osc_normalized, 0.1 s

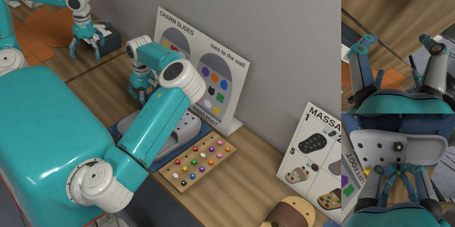R 395 75 92, 0 0 -100, -75 66 0, 15, tips 0 -13 123, 14 0 122, 0 15 123, -14 0 123. L 346 350 157, -1 0 -100, 6 -100 0, 109, tips 0 61 123, 61 0 123, 0 -61 123, -61 0 123. Base. Camera -151 -773 1075, 42 54 -73, 78 -62 -1

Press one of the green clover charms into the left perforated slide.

[-0.004, -0.003, -0.033, 0.000, 0.000, 0.000, 0.99, 0.000, 0.021, -0.021, -0.026, 0.000, -0.026, 0.000, -0.026, -0.032, 0.022, 0.000, -0.027, 0.000, 0.000, 0.000, 0.000, 0.000, 0.000, -0.72, 0.000, 0.000, 0.000, 0.000, 0.000, 0.000, 0.000, 0.000, 0.000, 0.000, 0.000, 0.000, 0.000, 0.000, 0.000]
